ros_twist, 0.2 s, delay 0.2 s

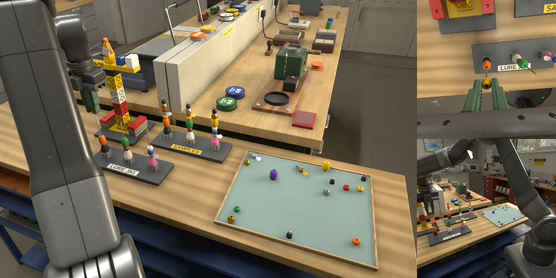R 389 492 197, 0 0 -100, 24 -97 0, 15. Base. Camera -19 -256 624, 64 50 -58, 60 -80 -3

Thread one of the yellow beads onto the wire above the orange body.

twist: {linear: {x: -0.002, y: 0.002, z: -0.036}, angular: {x: 0.00, y: 0.00, z: 0.00}}
gripper: {position: 0.010}
cmd_vel: {linear: {x: 0.000, y: 0.000}, angular: {z: 0.00}}
